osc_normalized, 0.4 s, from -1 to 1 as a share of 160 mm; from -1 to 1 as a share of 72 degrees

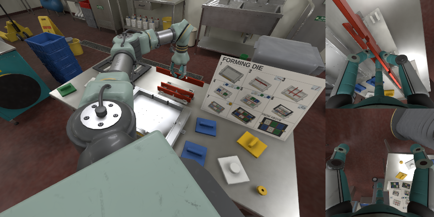R 352 -336 336, 0 0 -100, 0 100 0, 142, tips 0 -82 147, 71 41 147, -71 41 147. L 495 569 124, 1 1 -100, 88 47 1, 12, tips 0 8 147, 13 -11 147, -13 -11 147. Base. Head 58 50. Camera 68 66 591, 34 55 -77, 85 -53 0

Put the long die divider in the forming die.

[-0.006, 0.002, 0.002, 0.000, 0.000, 0.000, -1.00, 0.000, 0.000, 0.000, 0.000, 0.000, 0.000, 0.000, 0.000, 0.000, -0.510, -0.185, -0.051, 0.013, -0.016, 0.001, 1.00, 0.000, 0.000, 0.000, 0.000, 0.000, 0.000, 0.000, 0.000, 0.000, 0.000, 0.000, 0.000, 0.000, 0.000]
